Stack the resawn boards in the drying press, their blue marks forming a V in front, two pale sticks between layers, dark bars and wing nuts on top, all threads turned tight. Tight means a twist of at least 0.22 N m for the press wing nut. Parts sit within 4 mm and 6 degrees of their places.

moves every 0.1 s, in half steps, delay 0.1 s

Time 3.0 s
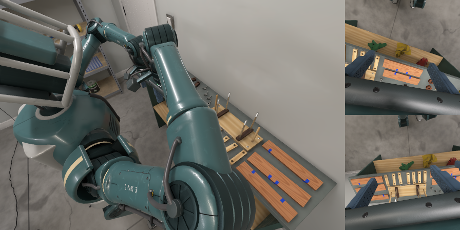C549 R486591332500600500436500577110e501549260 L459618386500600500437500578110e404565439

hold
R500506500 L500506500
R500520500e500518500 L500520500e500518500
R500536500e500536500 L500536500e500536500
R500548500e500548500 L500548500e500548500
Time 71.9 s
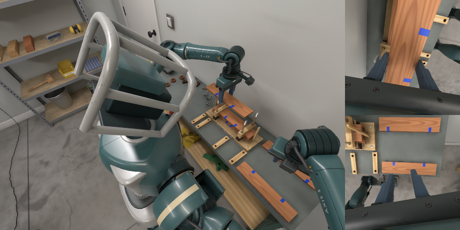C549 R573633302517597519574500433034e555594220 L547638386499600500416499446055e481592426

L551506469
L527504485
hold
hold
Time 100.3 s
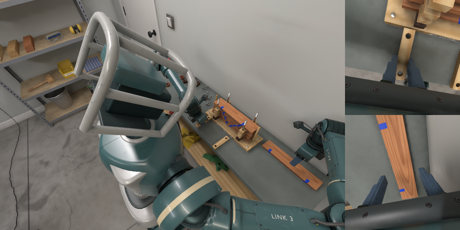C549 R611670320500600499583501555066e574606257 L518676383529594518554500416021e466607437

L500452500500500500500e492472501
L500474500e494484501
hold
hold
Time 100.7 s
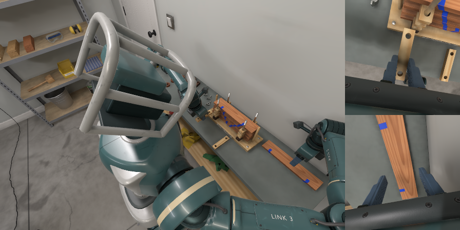C549 R611670320500600499583501555066e574606257 L518666383529594518554500416021e464600437

hold
L500476500
L502448500
L500418500
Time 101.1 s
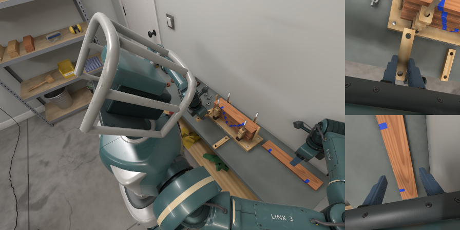C549 R611670320500600499583501555066e574606257 L518664383529594518554500416021e464599437

L502400500
L508392499e485442493
L518400502e493448489
L552434519e509472489
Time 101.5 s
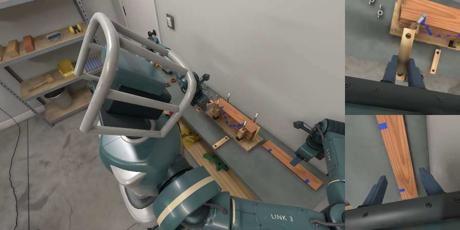C549 R611670320500600499583501555066e574606257 L518644383529594518554500416021e461589436

L586470538e527496489
L601492549498500500500e533508491
L595502549
L568518538
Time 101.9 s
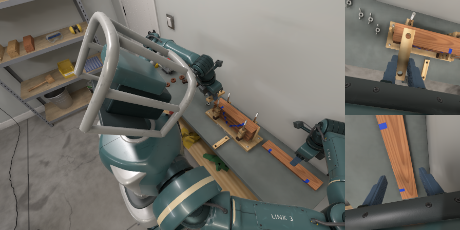C549 R611670320500600499583500555066e574606257 L534635389528594518554500416021e465586434

L540532524
L519526510502502498500
hold
hold
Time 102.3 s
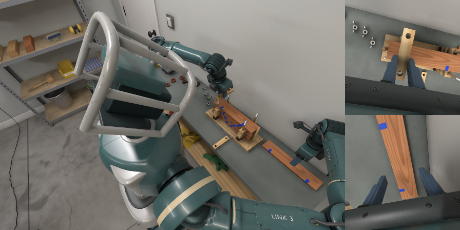C549 R611670320500600499583500555066e574606257 L544639394529594517553499415021e469590433

hold
L498504500500498500500
L498508500500498502500
L500512500
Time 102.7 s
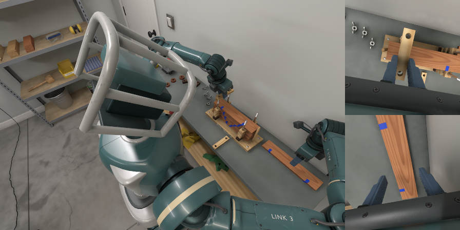C549 R611670320500600499583500555066e574606257 L544639394529594518553499415021e469590433

L500514500
L500512500
hold
hold
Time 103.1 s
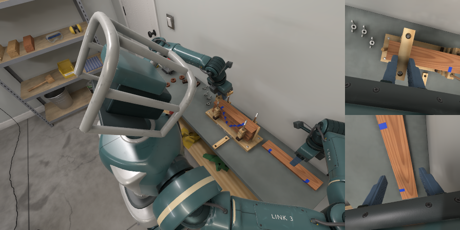C549 R611670320500600499583501555066e574606257 L544642394528594518553500415021e470591433

hold
L500520500
L500542500
L500556500
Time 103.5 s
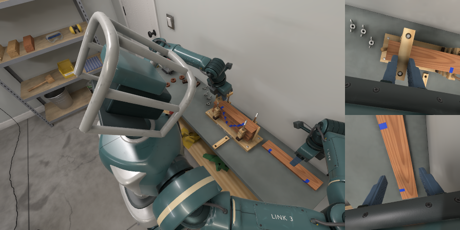C549 R611670320500600499583500555066e574606257 L544645394528594518553500415021e470592433

L500556498500500498500
L500542498
L500526500
L500512500
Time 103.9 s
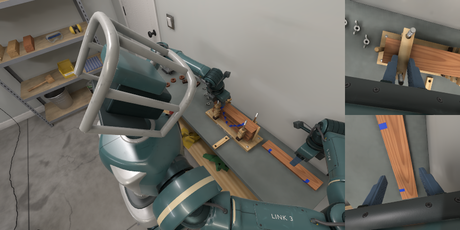C549 R611670320500600499583500555066e574606257 L544655394529594518554499416021e471597434

hold
hold
L500500500500500502513
hold
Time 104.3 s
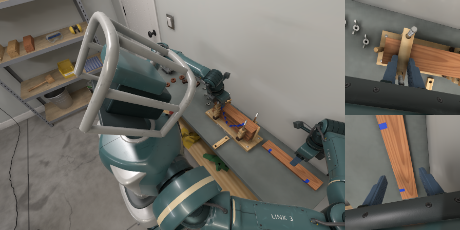C549 R611670320500600499583500555066e574606257 L544656394529594518554500416021e471598434

L500500500500500500500
hold
L498488498
L494468497
